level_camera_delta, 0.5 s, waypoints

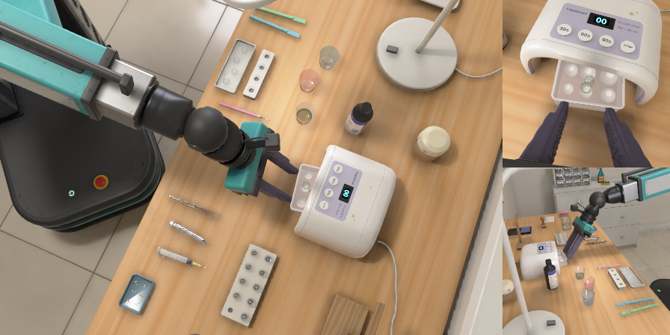R 71 913 202, 56 82 -15, -26 0 -97, 49. Camera 944, -1 97 25, 100 1 0

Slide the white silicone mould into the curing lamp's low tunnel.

R543502492496508485500
